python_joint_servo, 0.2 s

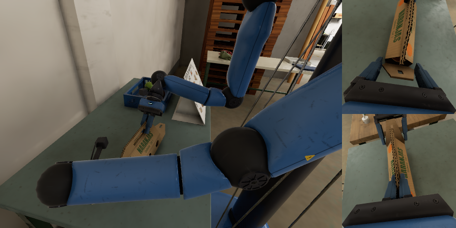R joints 20 -8 112 42 -93 108, 448 -188 119, 36 59 -73, 85 -52 0, 10. L joints -12 37 45 38 -95 70, 547 -25 76, -34 -55 -76, -85 52 0, 87. Torso joints 756. Base. Camera 488 305 521, -24 -81 -54, -97 24 7
right.servo_j([0.344, -0.131, 1.963, 0.739, -1.622, 1.893])
right.gripper.move(0.010)
left.servo_j([-0.214, 0.642, 0.778, 0.658, -1.665, 1.217])
left.gripper.move(0.087)
torso.move(0.756)
base.move(0.000, 0.000, 0.000)

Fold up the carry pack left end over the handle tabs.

right.servo_j([0.340, -0.126, 1.951, 0.732, -1.623, 1.889])
right.gripper.move(0.000)
left.servo_j([-0.216, 0.649, 0.758, 0.670, -1.659, 1.212])
left.gripper.move(0.077)
